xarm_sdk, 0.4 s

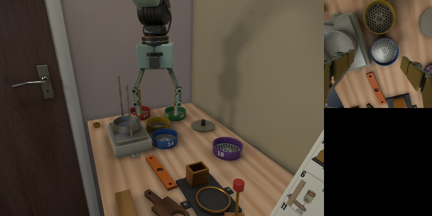R 653 699 938, -1 -1 -100, 91 -41 -1, 122. Camera 408 -43 1273, 31 87 -39, 94 -35 -3
arm.set_servo_cartesian([653.1, 699.4, 938.2, -179.4, 0.8, 65.9])
arm.set_gripper_position(587)

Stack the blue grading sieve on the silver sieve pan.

arm.set_servo_cartesian([711.4, 672.4, 889.6, -180.2, 0.2, 68.6])
